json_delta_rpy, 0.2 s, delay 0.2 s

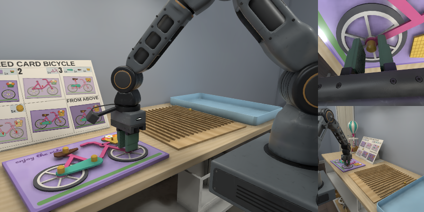R 415 261 41, 0 1 -100, 100 6 0, 24. Base. Camera -81 584 291, 73 -65 -23, -66 -75 2

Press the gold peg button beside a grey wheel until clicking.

{"arm": {"position": {"x": -0.2, "y": 1.4, "z": 1.6}, "grip": 0.00}}
